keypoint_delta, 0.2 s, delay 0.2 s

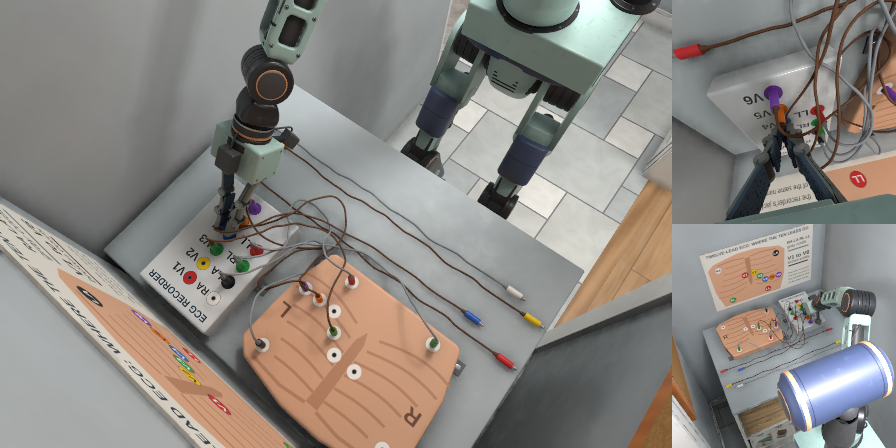R -232 747 324, -38 80 -46, 77 0 -63, 10. Base. Camera 828, -5 92 39, 100 5 0

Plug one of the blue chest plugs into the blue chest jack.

R501494501510502497495502509 B500500500
